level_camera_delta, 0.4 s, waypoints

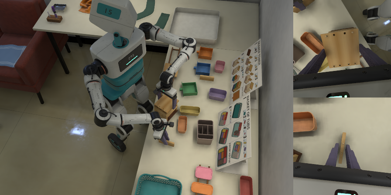R 16 1628 809, 24 97 -9, -35 0 -94, 24. L 28 1530 1041, 1 100 0, -76 1 65, 111. Base. Camera 2470, -6 81 58, 100 7 0

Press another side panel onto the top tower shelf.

R500511500500500500476 L494516506500500501487 B500500500
